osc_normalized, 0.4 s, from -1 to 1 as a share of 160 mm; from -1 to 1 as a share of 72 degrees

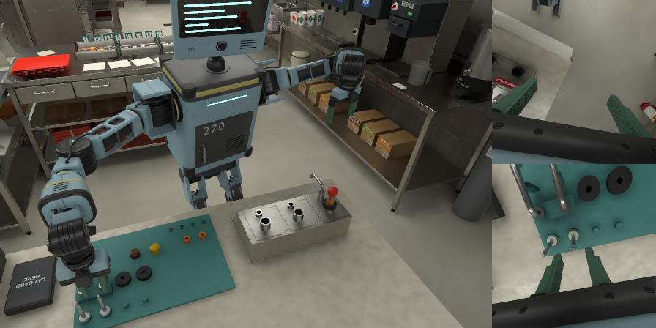R 481 -614 130, 0 0 -100, 22 97 0, 36. L 341 383 297, 0 0 -100, 0 100 0, 110. Base. Camera 1089 -547 906, -67 44 -60, 54 84 2

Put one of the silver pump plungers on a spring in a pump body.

[-0.001, -0.004, -0.081, 0.000, 0.000, 0.000, 0.64, 0.000, 0.000, 0.000, 0.000, 0.000, 0.000, -1.00, 0.000, 0.000, 0.000]
